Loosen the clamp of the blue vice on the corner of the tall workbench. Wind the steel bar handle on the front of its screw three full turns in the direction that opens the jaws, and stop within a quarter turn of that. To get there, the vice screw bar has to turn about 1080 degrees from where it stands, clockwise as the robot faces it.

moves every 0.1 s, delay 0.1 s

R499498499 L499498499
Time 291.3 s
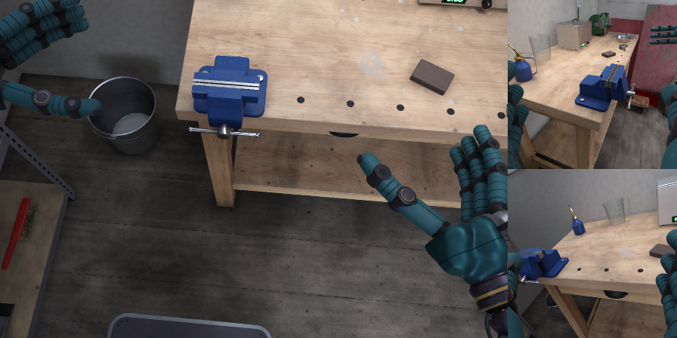C567 R579689334469507595592529528202t500381732i537616735m500616735r463616735e605574226 L417684385596510526527497404202t500620732i537383734m500383734r463383734e314588296

R493501498499502499500
R483505498498506496500
R471510497497510493500
R462513497496513492500
R457515497496514492500
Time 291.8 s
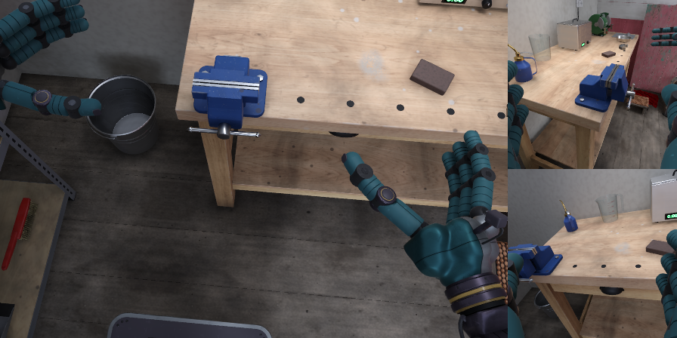C567 R572693334479512597596523518202t500381732i537616735m500617735r463617735e605574226 L417684385596510526527497404202t500620732i537383734m500383734r463383734e314587296

R455516499495514492500
R455517501495513492500
R454517503495513493500
R454517506496512494500
R455518509496511494500e495563546
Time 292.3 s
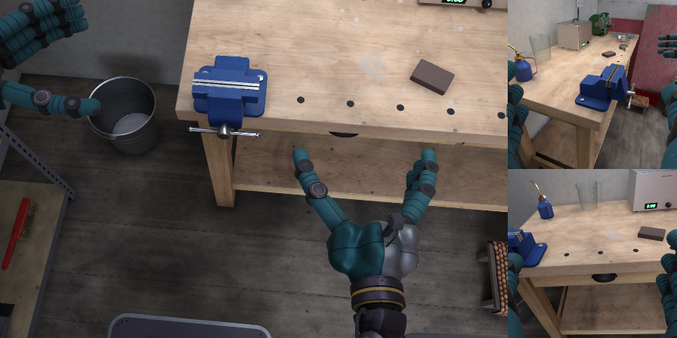C567 R551702335507521598599508491202t500381732i537617735m500617735r463617735e607589237 L417684385596510526527497404202t500620732i537383734m500383734r463383734e314587296

R457518514497510494500e490566548
R460517517497509495500e482565548
R465516520498508496500e480556544
R472513522498506497500e477545537
R480511523499504498500
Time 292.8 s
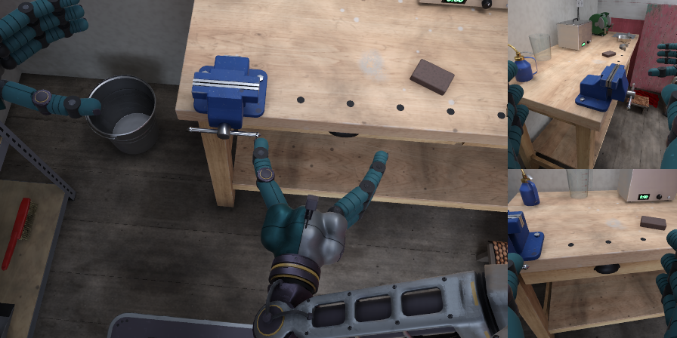C567 R532712342525525594597497475202t500381732i537617735m500617735r463617735e600620260 L416684386596510526527497404202t500620732i537383734m500383734r463383734e314587296

R486509522499503499500
R493506521
R497503519500500500500
R500502513
hold
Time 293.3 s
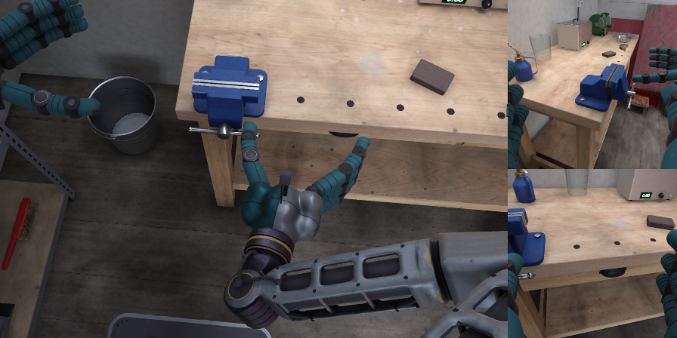C567 R527716353530525592595494470202t500381732i537617735m500617735r463617735e593631271 L416684385596510526527497404202t500620732i537383734m500383734r463383734e314587296

hold
hold
R500498499
hold
hold
R500497499
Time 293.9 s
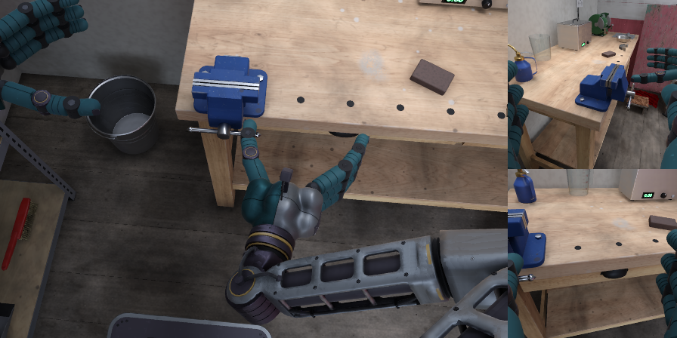C567 R527716354529525592596494471202t500381732i537617735m500617735r463617735e592630272 L416684385596510526527497404202t500620732i537383734m500383734r463383734e314587296

hold
hold
hold
R504510499e501508497
R507523500e500518495
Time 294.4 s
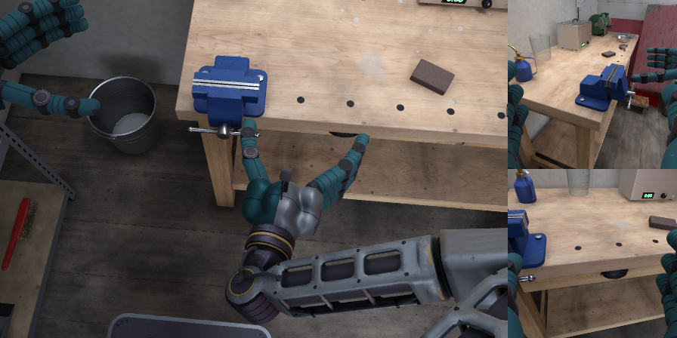C567 R527717354529526592596495471202t500381732i537617735m500617735r463617735e593630271 L416684385596510526527497404202t500620732i537383734m500383734r463383734e314587296

R505536500
R497540500
R484544498
R471540500e475545515 L500499499
R458529501e469544519
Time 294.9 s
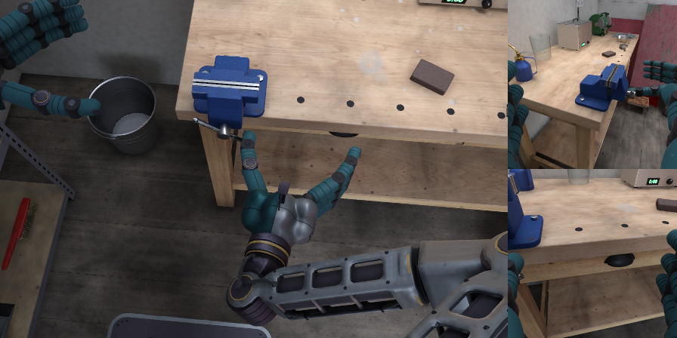C567 R525734355529524593596497471202t500382733i537617735m500617735r463617735e589643272 L416684385596510526527497404202t500620732i537383734m500383734r463383734e314587296

R450515501t500497499e467536522
R447497501t500495498e472533514
R449481502t500492497e479528506
R459465502t500490496e487513506
R470453502t500489495e493493512 L501498498
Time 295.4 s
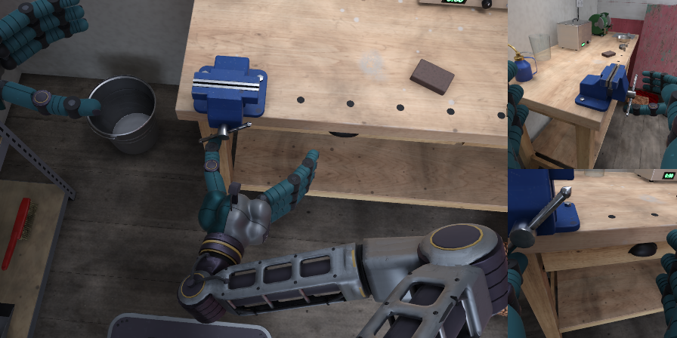C567 R503736356531526592595493470202t500386734i537617735m500617735r463617735e576663278 L416684385596510526527497404202t500620732i537383734m500383734r463383734e314587296

R488446501t500490496e504479508
R505445499t500492497e515470500 L501498499
R524451497t500496498e527464489
R537460496t500500499e535461479
R548475495t500503501e538462470
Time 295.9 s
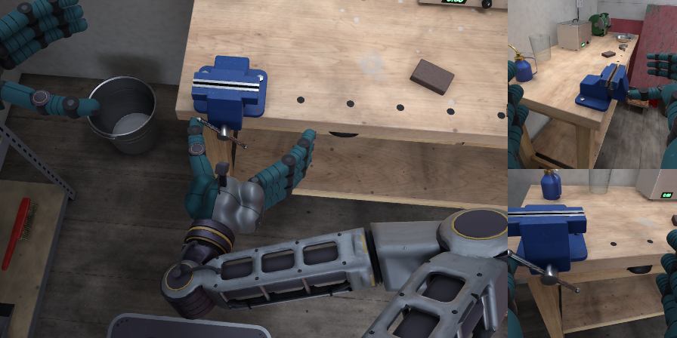C567 R502713356529527592596492472202t500373729i537617735m500617735r463617735e579652280 L416684385596510526526497404202t500620732i537383734m500383734r463383734e314587296

R553489495t500506503e537465465
R553508495t500509504e530477465
R548524495t500511505e522491469
R537538495t500513506e510510479
R524547496t500514506e500525489
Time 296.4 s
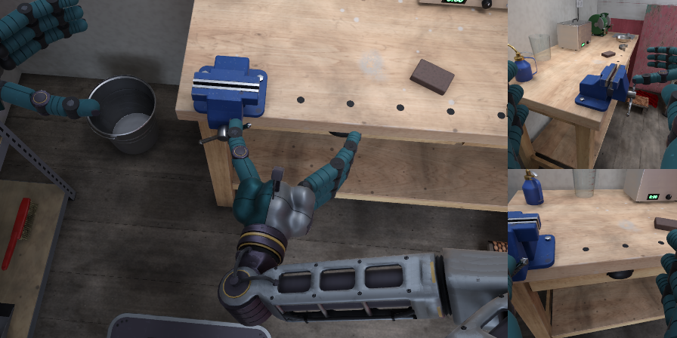C567 R524715354527525593596496473202t500372728i537617735m500617735r463617735e595637265 L416684385596510526527497404202t500620732i537383734m500383734r463383734e314588296

R505551498t500514506e489538501
R489550499t500512505e480544511 L500498499
R470541500e471548519
R458529501t500502501e466545523
R449512502t500497499e465537525 L500498499
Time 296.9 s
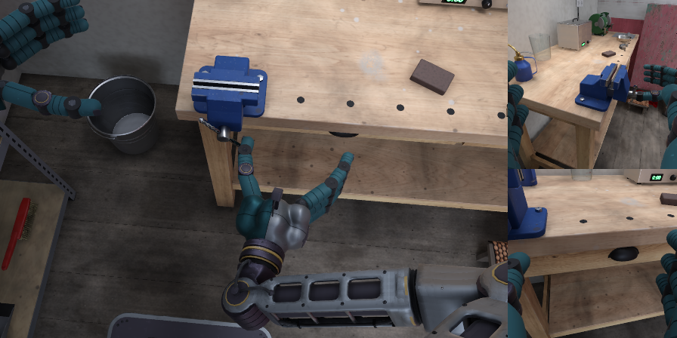C567 R519739354529524593596496471197t500392736i537617735m500617735r463617735e588659266 L416684385596510526527497404202t500620732i537383734m500383734r463383734e314587296

R447497503t500493497e466528526
R451479503t500489496e471516525
R458465502t500485495e478505523
R471452501t500483494e490491518
R486446500t500483493e501482510
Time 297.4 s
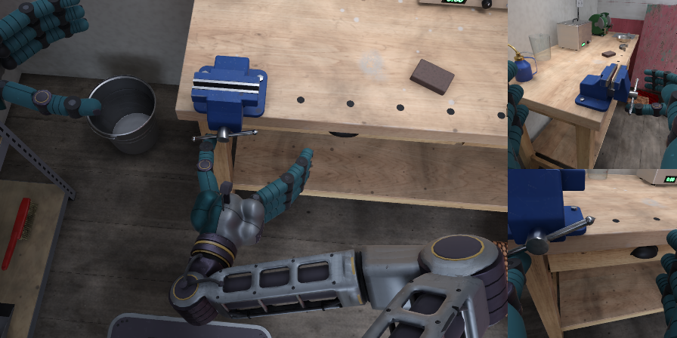C567 R499732355530526592595493471201t500388735i537617735m500617735r463617735e577667275 L416684386596510526527497404202t500620732i537383734m500383734r463383734e314587296

R506445499t500488494e515472500
R524450498t500493496e526464490
R539462496e535462478
R548474495t500501501e538462469
R553492494t500505503e535468464 L501498498
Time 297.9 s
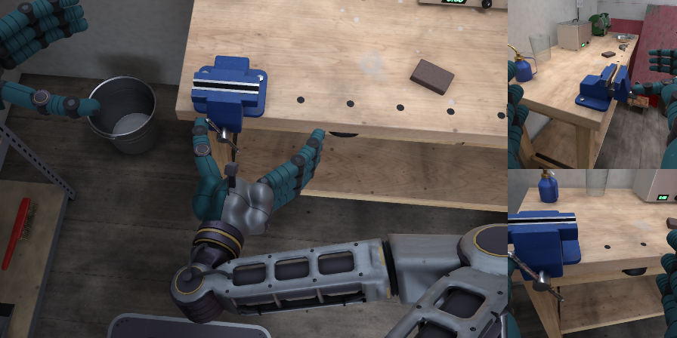C567 R509710354529527592596493472202t500370726i537617735m500617735r463617735e588648271 L416684385596510526526497404202t500620732i537383734m500383734r463383734e314588296

R553508494t500509504e530475464
R546525495t500512506e521491469
R537538495t500514507e511507477
R522547497t500515507e499524489
R507552498t500515506e489535501 L500499500
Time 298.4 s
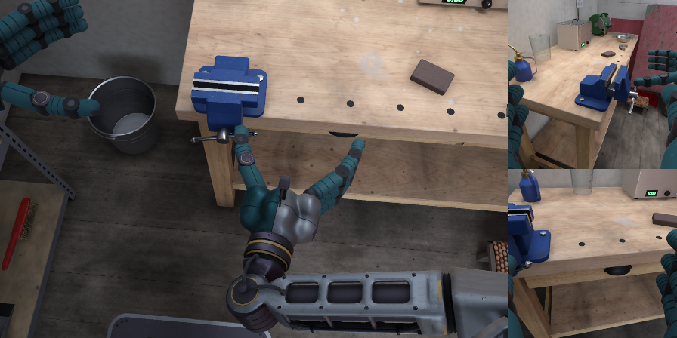C567 R526720352527525593596497473202t500373729i537617735m500617735r463617735e598642258 L416684385596510526527497404202t500620732i537383734m500383734r463383734e314587296

R487549500t500513505e478544513
R470542501e471548519
R457527501e466545524 L500498498
R450513501t500497499e464538526
R447494502t500493497e466527527 L500497499
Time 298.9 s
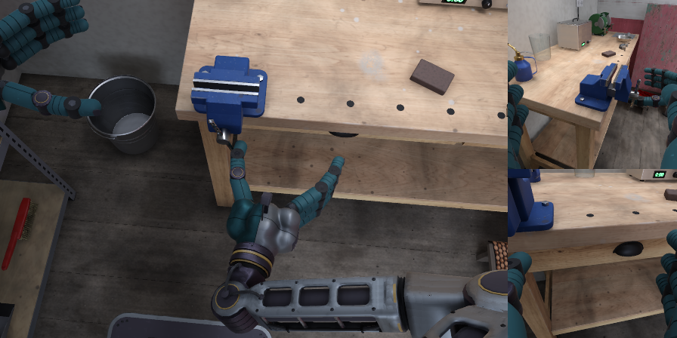C567 R514740352530524593595496471195t500393736i537617735m500617735r463617735e585666264 L417684385596510526527497404202t500620732i537383734m500383734r463383734e314587296

R450480503t500489496e470517526
R459464502t500485495e480505522
R471453502t500482494e489494518
R489445500t500484493e503482510
R506444499t500488494e515473501 L501498498
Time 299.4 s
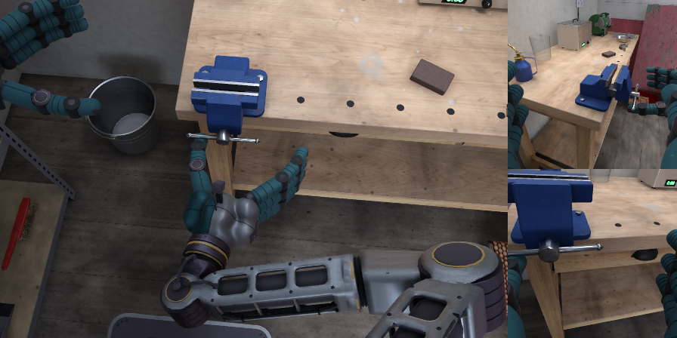C567 R497724353530527592595492471202t500380732i537617735m500617735r463617735e577667274 L416684386596510526527497404202t500620732i537383734m500383734r463383734e314587296

R525451497e526466489
R539461496e534462478
R548477495t500502501e538463468
R552491494t500505503e536464465 L501498499
R550507494t500508504e527468473
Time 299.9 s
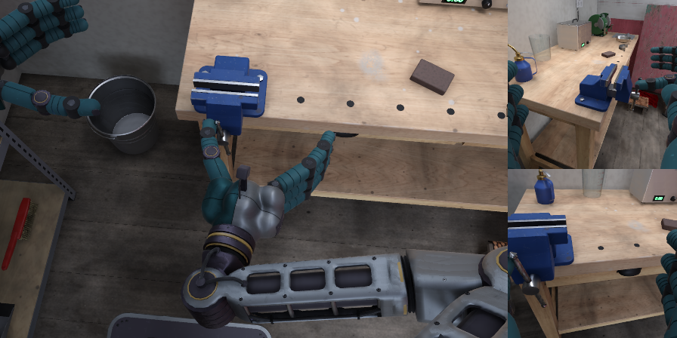C567 R514710352528527592596494472202t500369726i537617735m500617735r463617735e593648263 L416684385596510526527497404202t500620732i537383734m500383734r463383734e314588296

R544518495t500512506
R533525497t500514507
R523525497t500515507 L501498499
R513516498t500513506
Rt500510504
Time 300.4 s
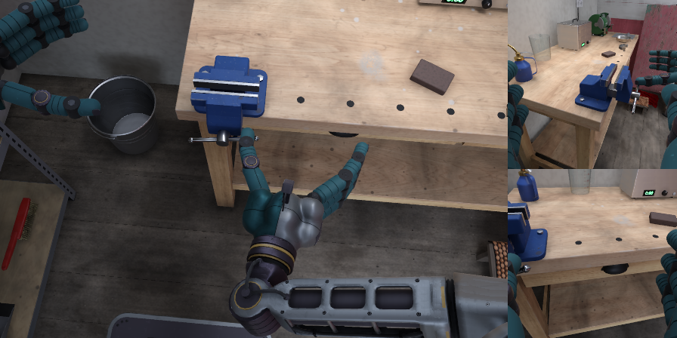C567 R527719350528525593596496472202t500380732i537617735m500617735r463617735e599642256 L416684385596510526527497404202t500620732i537383734m500383734r463383734e314588296

Rt500504501
R499498499t500497499
Rt500494498 L500499498
R499497494t500495498
R498493486
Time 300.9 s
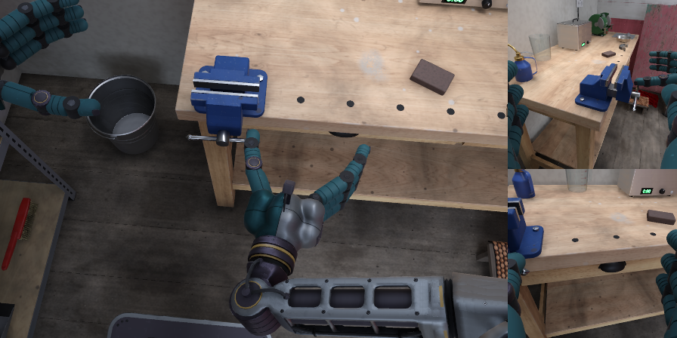C567 R528720350529525592596495471202t500382733i537617735m500617735r463617735e599643256 L416684385596510526527497404202t500620732i537383734m500383734r463383734e314587296

R496489474e502504492
R494487462e504507487
R492486454e503511486 L500498499
R492486450e502513487
R494491460
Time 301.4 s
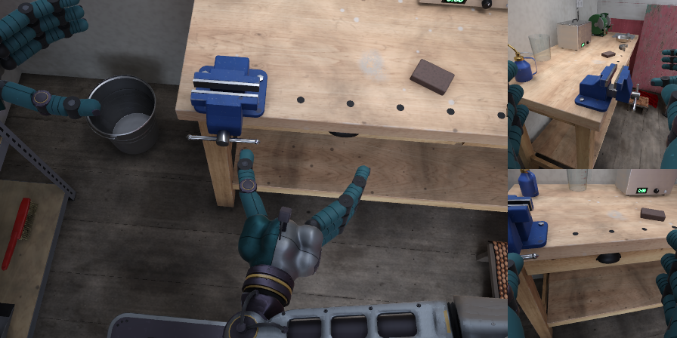C567 R525715334529526592596495472202t500381732i537617735m500617735r463617735e601644252 L416684385596510526527497404202t500620732i537383734m500383734r463383734e314587296

R497496479502501499500 L500498499
hold
hold
hold
hold
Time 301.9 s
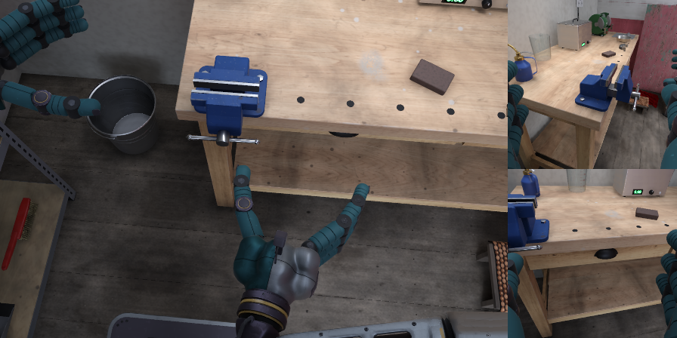C567 R524713326529525592596494471202t500381732i537617735m500617735r463617735e600648250 L416684385596510526527497404202t500620732i537383734m500383734r463383734e314588296

hold
hold
hold
hold
hold
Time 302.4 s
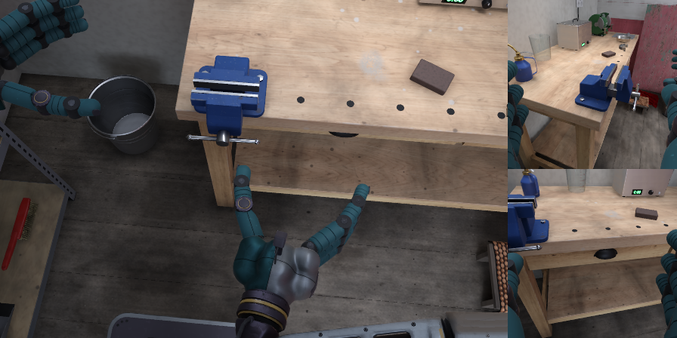C567 R524713326529524592596494471202t500381732i537617735m500617735r463617735e600648249 L416684385596510526527497404202t500620732i537383734m500383734r463383734e314587296

hold
hold
hold
hold
hold
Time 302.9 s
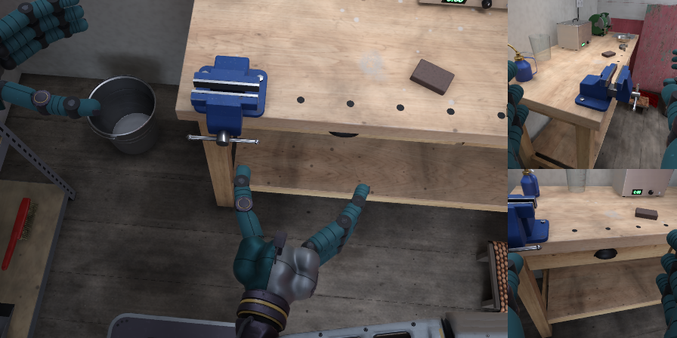C567 R524713326529524592596494471202t500381732i537617735m500617735r463617735e600648249 L416684385596510526527497404202t500620732i537383734m500383734r463383734e314587296

done
